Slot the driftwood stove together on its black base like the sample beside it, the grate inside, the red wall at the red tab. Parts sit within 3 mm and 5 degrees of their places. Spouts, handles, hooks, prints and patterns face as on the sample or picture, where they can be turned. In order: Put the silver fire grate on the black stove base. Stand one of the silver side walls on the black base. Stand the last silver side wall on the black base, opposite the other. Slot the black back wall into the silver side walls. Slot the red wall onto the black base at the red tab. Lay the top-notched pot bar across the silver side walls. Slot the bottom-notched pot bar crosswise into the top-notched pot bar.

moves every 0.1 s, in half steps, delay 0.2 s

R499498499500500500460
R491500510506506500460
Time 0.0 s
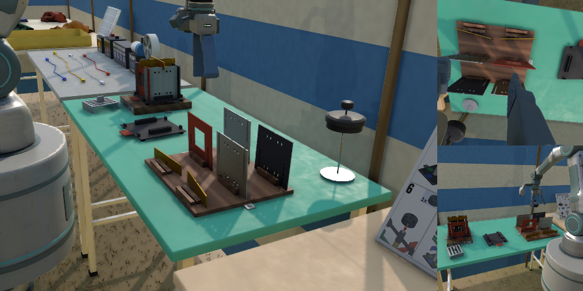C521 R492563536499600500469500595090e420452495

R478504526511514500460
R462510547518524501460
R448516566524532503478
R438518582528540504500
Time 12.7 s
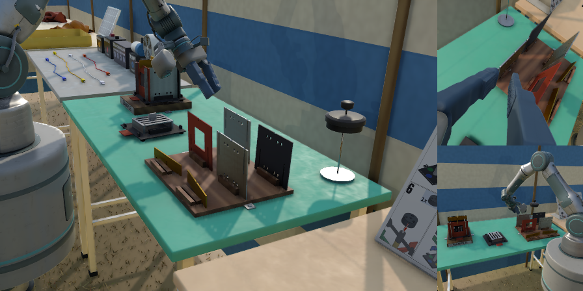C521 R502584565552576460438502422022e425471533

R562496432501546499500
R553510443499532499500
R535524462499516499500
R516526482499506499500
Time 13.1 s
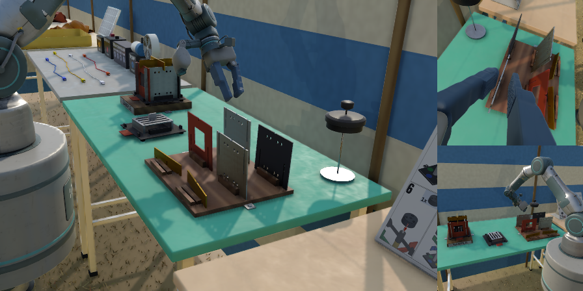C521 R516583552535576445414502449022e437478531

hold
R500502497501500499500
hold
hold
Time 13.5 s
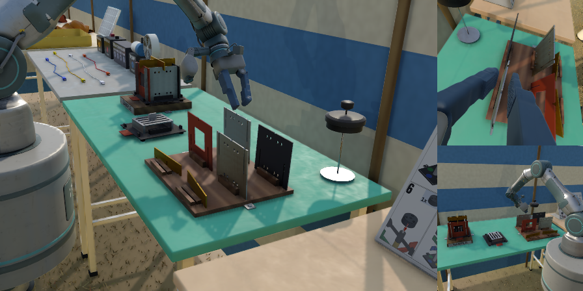C521 R519587549532575442411502454022e443483532

R501506501501498499500
R502518504
R503530503501498499500
R504536501
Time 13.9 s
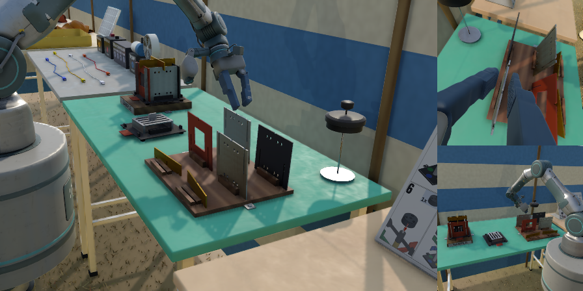C521 R519588549533576443412503453022e443483532

R503538500
R501536499
R501530499
R501522499
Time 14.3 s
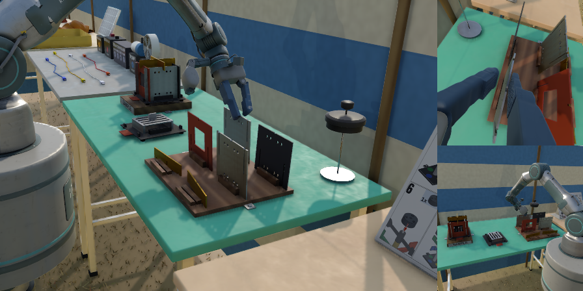C521 R520596550533576444412504453022e445487534

R501510499
hold
R499498499
hold
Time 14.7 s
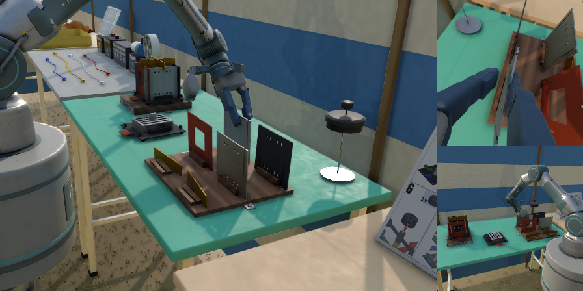C521 R521600550533576444412504453022e446490535

hold
R498496496500500500478
hold
hold
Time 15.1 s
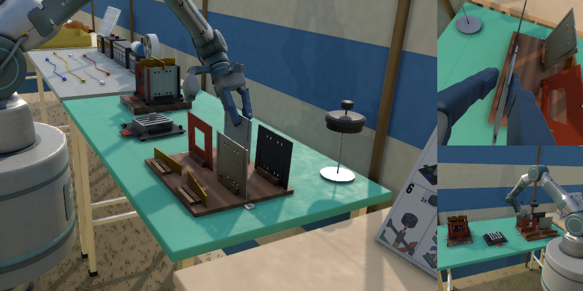C521 R521600550533576444412504453022e446490535

R499498499
hold
hold
R497484497
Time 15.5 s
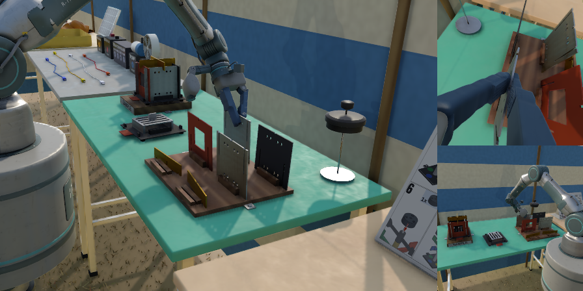C521 R521600550533576444412504453002e446490535

R497458497
R483434509500496500500
R462426530500490500500
R444438549500480500500
R440456559499470501500
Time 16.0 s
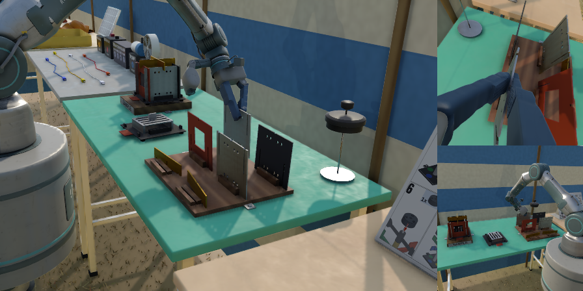C521 R520594551534576444412504452002e444486534

R443472556499462501500
R446480553499460501500
R447482552499460501500
R446484553499462501500
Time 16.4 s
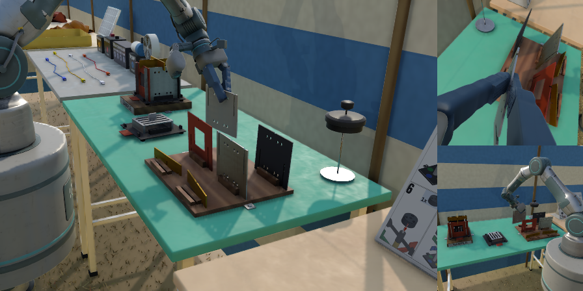C521 R510585560542575449421503439002e433478535

R446486553499462501500
R446488553499460501500
R446488553497460503500
R446488553497460503500
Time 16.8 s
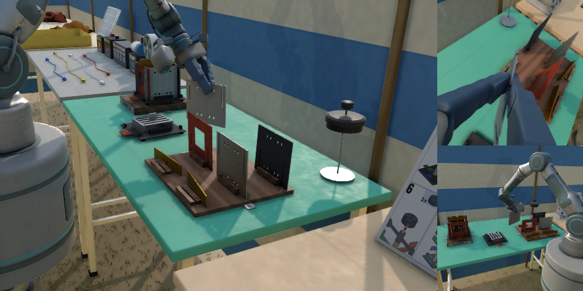C521 R498582573555575464444501417002e423472535

R446490553499460501500
R444490552499460501500
R443490553499462501500
R443490553499462501500
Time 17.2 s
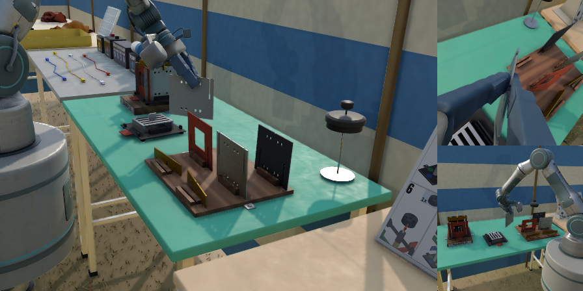C521 R487581584563575479470499405002e415468534

R444494555499460501500
R443494553497460500500
R443494553499460499500
R443496553499460499500
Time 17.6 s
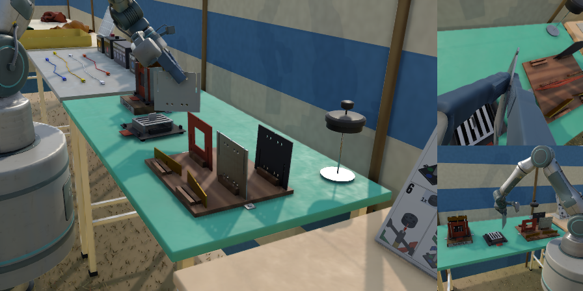C521 R476580596565576496497498400002e408465534

R443498553499460501500
R443500553499460501500
R440504553497460500500
R439510555499460499500
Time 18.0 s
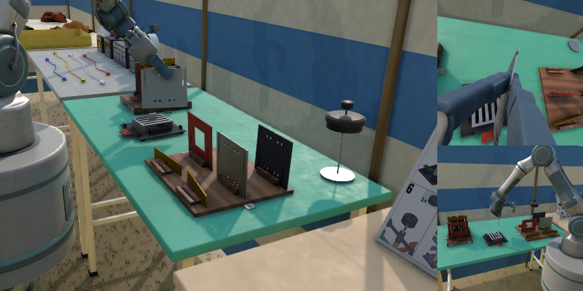C521 R464580607565575513525496403002e403464534

R437520556499466499500
R439536555500474500500
R449546543500484500500
R471548522500492500500
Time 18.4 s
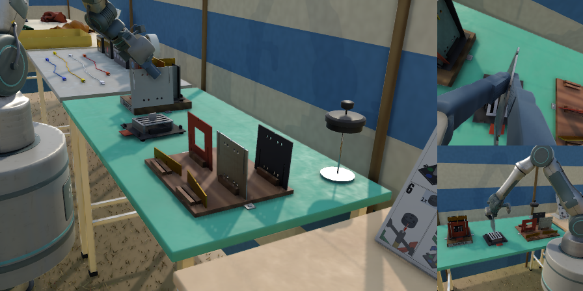C521 R454582617560575527547495412002e399465536

R489534506
hold
hold
hold
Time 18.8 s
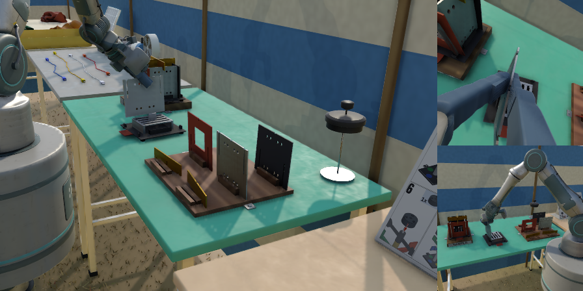C521 R446593625557575533556494417002e398471543

hold
R499502499501498501500
R499510499
R498514496
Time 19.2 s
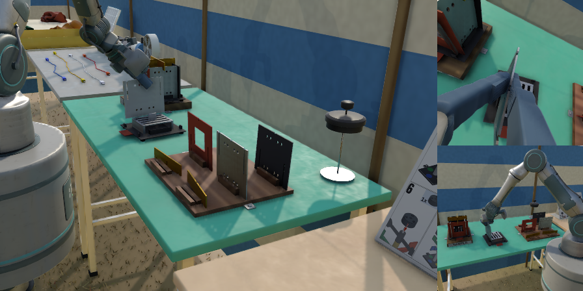C521 R446593625557575533556494417002e398471543

R498514496
R498516496
R498518496
R498516496
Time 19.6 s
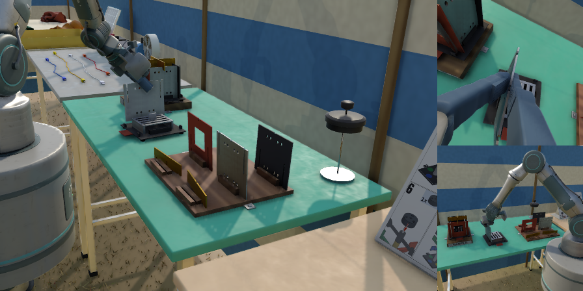C521 R446596625556576534557495418002e398472545

R498512496
hold
hold
hold
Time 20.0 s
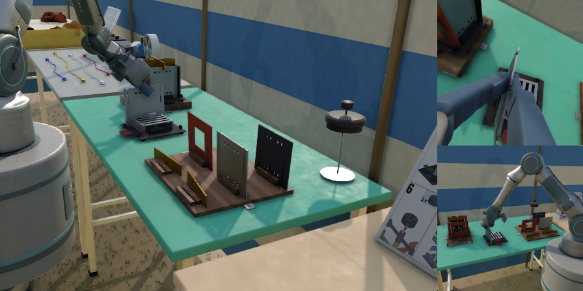C521 R446600625556575534557495418002e399474547

R500500497500500500516
hold
hold
hold
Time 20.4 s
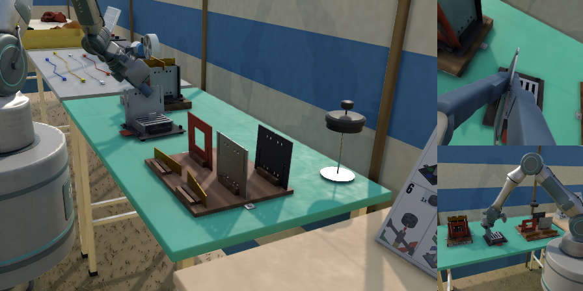C521 R446600625556576534557495418002e399475547

hold
hold
R499488499
R500472497
R500452494
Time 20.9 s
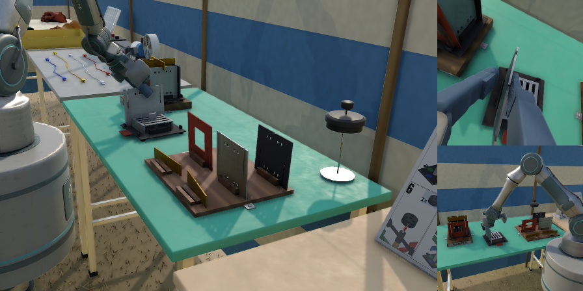C521 R446601625556576534557495418022e399475547

R502436491
R513432474500502500500
R530436444500508500500
R545448416501518501500
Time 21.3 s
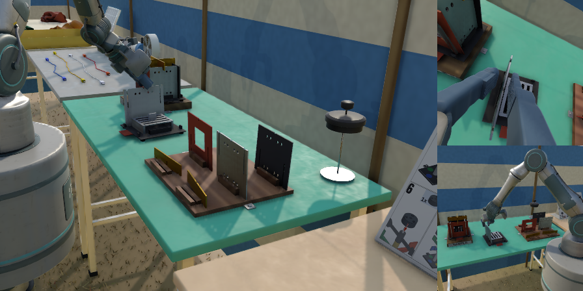C521 R446593624556576534557495418022e398470543

R553464402501530501500
R554478397500538500500
R552486399500540500500
R552486399500542500500
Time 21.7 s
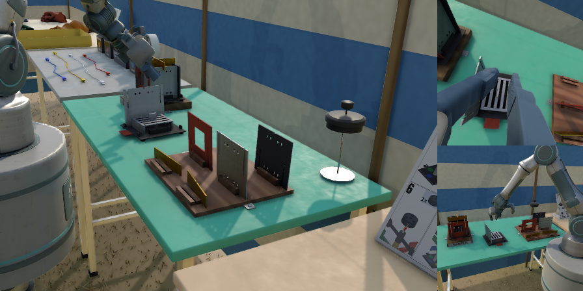C521 R456582608560576526544496410022e400462531

R551488397501542501500
R550490399501542501500
R551492400501542499500
R550494402501542499500
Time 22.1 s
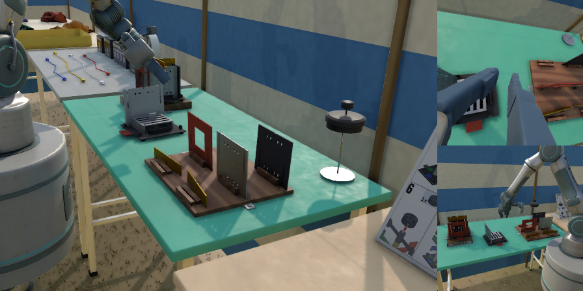C521 R466580588564576509518497402022e403458525

R548494400500542500500
R548494400500542500500
R548494400501542499500
R548494400501542499500
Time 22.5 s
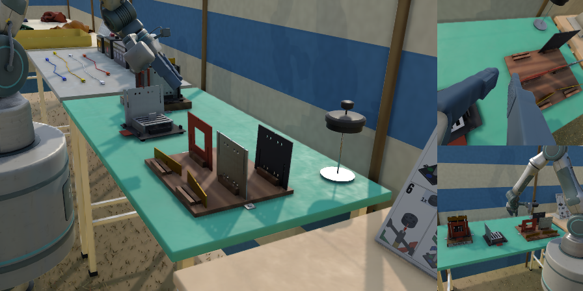C521 R477579568564576492489498401022e407457520

R548494400501542499500
R547496402500542500500
R547498402500542500500
R547498402501540499500
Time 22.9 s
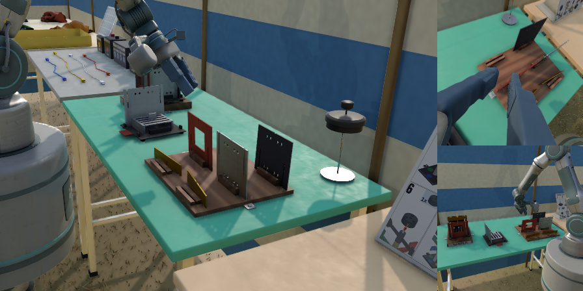C521 R487579549559576475461500408022e413456516

R547498402501540499500
R547498402501540499500
R546500403500542497500
R547504402500542497500
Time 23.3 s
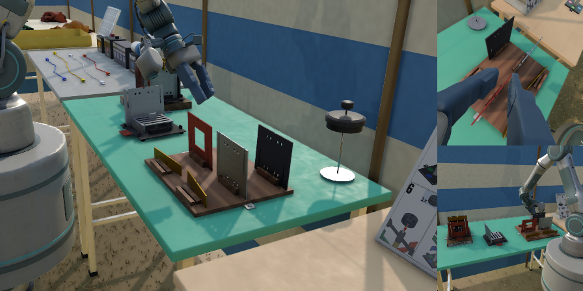C521 R496579532551577462439501421022e420457512

R548506400500540497500
R547510402501534499500
R544518405501526499500
R537524425499516499500
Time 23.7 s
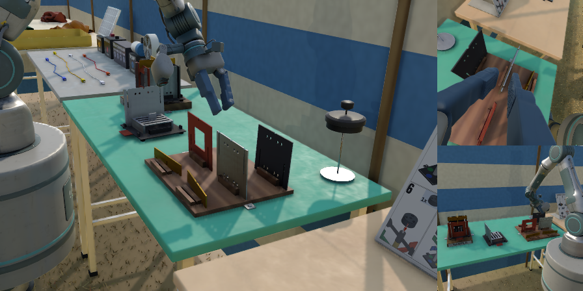C521 R506580513539577449419502441022e429459508

R523532451499508499500
R510526477
R501514493
hold
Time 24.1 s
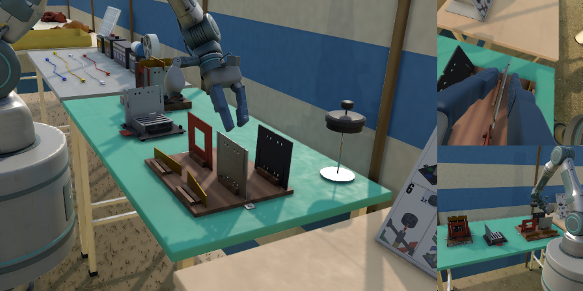C521 R514585497531577444412502453022e438463504

R497498500
hold
hold
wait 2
R497498500
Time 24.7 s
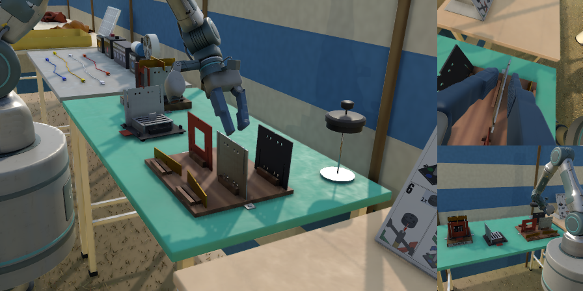C521 R514587496532577444412502453022e439464504

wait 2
R499498499
hold
R499500499
R500508500501500499500
R503518500
R503530500
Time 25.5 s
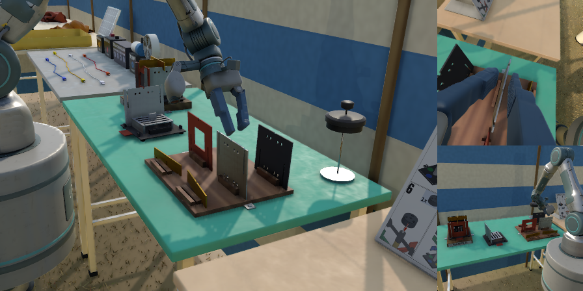C521 R514587497532577444412502453022e440464504

R503538500
R501540501
R501536501
R501528501
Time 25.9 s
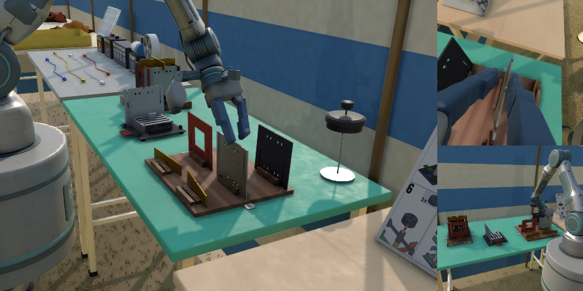C521 R515594497532577444412503453022e443467506

R501520501
R500510500
hold
R499498499
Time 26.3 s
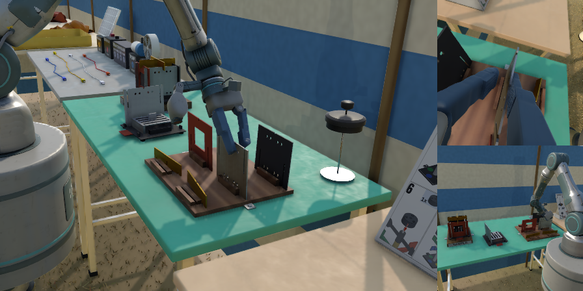C521 R516600497532577444412503453022e447471508

hold
hold
hold
R499498499497500503500
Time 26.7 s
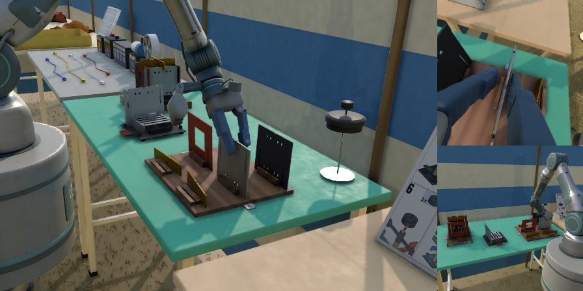C521 R516600497532577445412503453022e447472508

R500498500495498509500
R501498501495498512500
R501498501496500510500
R500498500497500506500
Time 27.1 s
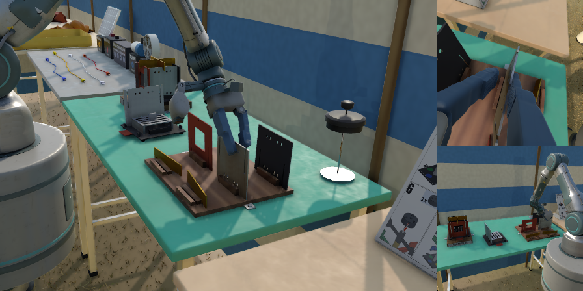C521 R516600497531577443412500453022e448472509

hold
hold
R499496499500502500478
hold
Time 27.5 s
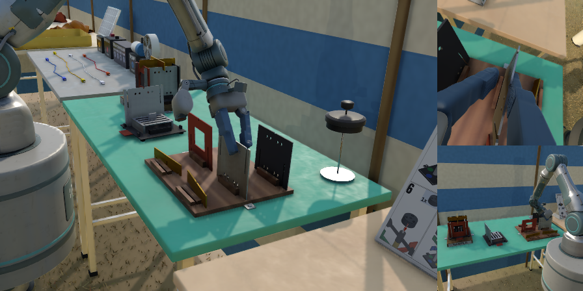C521 R516600498527577442412495452022e449473509

R499498499500500500500
hold
hold
hold
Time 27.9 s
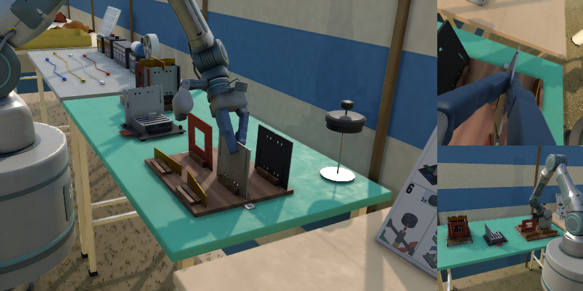C521 R517600498527577442412495453003e449474509

R496494496
R496470496
R497440497
R496408499
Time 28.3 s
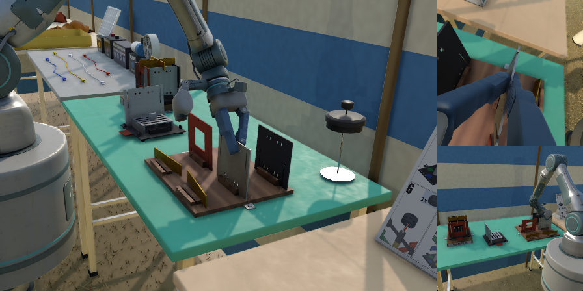C521 R517600498528577442412496453003e449473509

R496392499
R496380504
R495378509499500499500
R492376514499498499500
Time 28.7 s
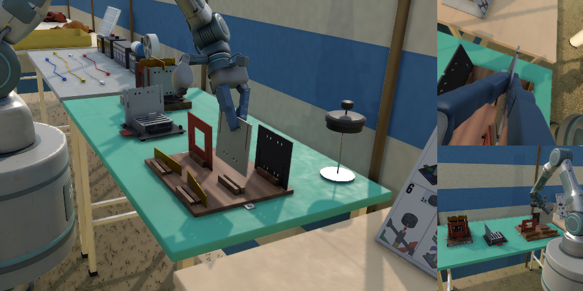C521 R516582498527577442412494452003e441466505

R487380520499496499500
R477390536500490500500
R468408555500484500500
R463448569500474500500
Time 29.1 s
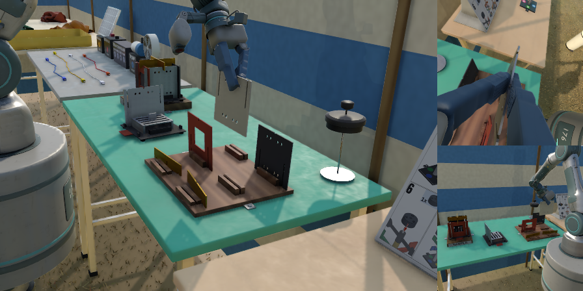C521 R515561501528577442413494451003e429457500

R459486577499466499500
R459510577500460500500
R459514577500458500500
R458516575501458501500
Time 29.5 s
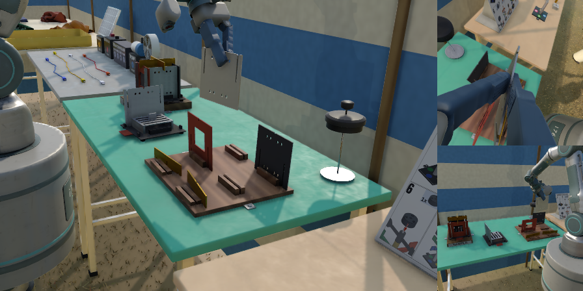C521 R507550516539576448425494434003e418452499

R458516578501458501500
R458516578501460501500
R458516578500460500500
R458516578500460500500
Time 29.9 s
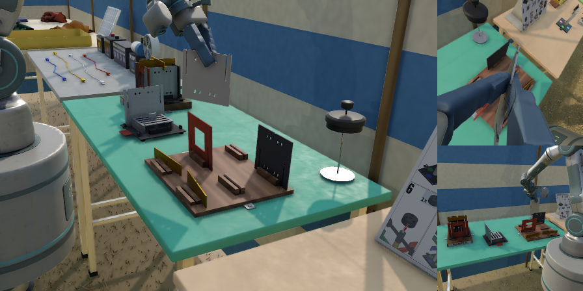C521 R499554532552576462447494415002e411450500

R456516577501458501500
R456516577501458501500
R458516575501458501500
R456518577500460500500
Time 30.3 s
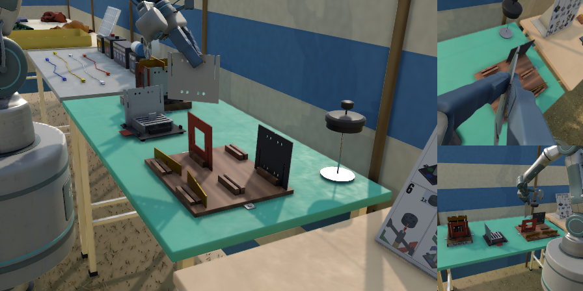C521 R491558548561576479473494404002e406450502

R456518577500460500500
R455520578500458500500
R455522578501458501500
R455526578501458501500
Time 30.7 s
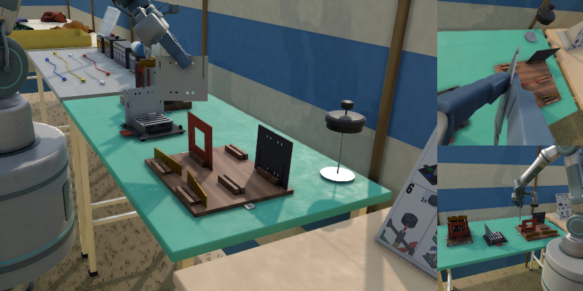C521 R483562562565576494498494400002e404450505

R456528577501460501500
R456532577500460500500
R455536578500460500500
R452548578500462500500
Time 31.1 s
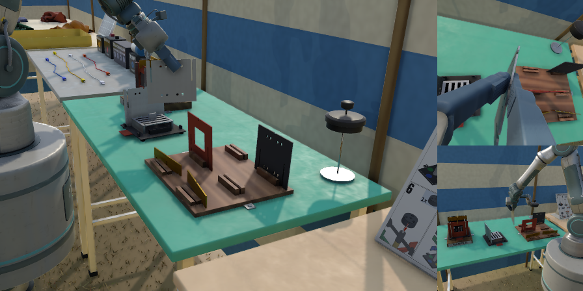C521 R473568581563576515530494405002e403451510

R452560578501466501500
R459572568501476501500
R470576551500486500500
R481568529500494500500
